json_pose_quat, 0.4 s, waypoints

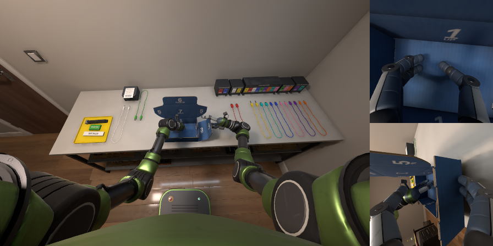R 599 -154 918, 39 81 -44, 1 -48 -87, 104, tips 0 -59 146, 12 60 147, -12 64 145. L 598 56 823, 41 9 -91, 4 -100 -8, 30, tips 0 24 146, 12 -23 147, -12 -24 147. Base. Head 0 58. Camera 97 -2 1696, 53 0 -85, 0 -100 0
{"right": {"position": [0.599, -0.154, 0.918], "rotation": [0.499, -0.844, 0.096, -0.173], "gripper": 0.104, "thumb": [0.000, -0.059, 0.146], "index": [0.012, 0.060, 0.147], "middle": [-0.012, 0.064, 0.145]}, "left": {"position": [0.598, 0.056, 0.823], "rotation": [0.045, -0.976, -0.012, -0.211], "gripper": 0.030, "thumb": [0.000, 0.024, 0.146], "index": [0.012, -0.023, 0.147], "middle": [-0.012, -0.024, 0.147]}, "base": [0.000, 0.000, 0.000], "head": [0.000, 1.012]}

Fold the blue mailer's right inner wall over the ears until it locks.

{"right": {"position": [0.601, -0.125, 0.929], "rotation": [0.554, -0.765, 0.190, -0.267], "gripper": 0.099, "thumb": [0.000, -0.056, 0.146], "index": [0.012, 0.056, 0.147], "middle": [-0.012, 0.058, 0.147]}, "left": {"position": [0.596, 0.056, 0.809], "rotation": [0.038, -0.977, -0.011, -0.209], "gripper": 0.033, "thumb": [0.000, 0.028, 0.146], "middle": [-0.012, -0.022, 0.148]}, "head": [0.003, 1.011]}
